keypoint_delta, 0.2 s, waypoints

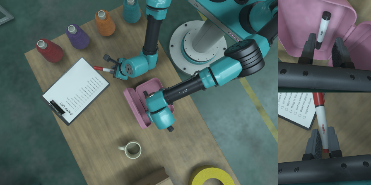R -119 1033 241, -58 81 9, 20 3 98, 16. L 81 1057 48, -12 97 23, -87 1 -48, 35. Camera 1128, 1 99 12, 100 -1 0

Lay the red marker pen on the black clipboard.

R461510501504501493492499463 L500500500500500500500500500
